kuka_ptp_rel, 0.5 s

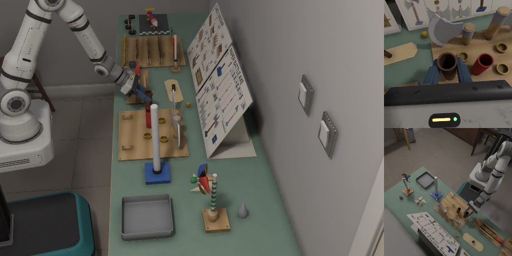R joints -17 24 134 -128 34 -22, 577 55 94, 73 -24 -64, -31 -95 0, 31. Torso joints 397. Base. Camera 309 -1521 1167, 22 76 -61, 96 -27 1

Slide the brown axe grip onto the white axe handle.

PTP_REL {A1 12.32, A2 -15.25, A3 -0.83, A4 1.88, A5 -21.66, A6 -16.08}
GRIP(28.3)
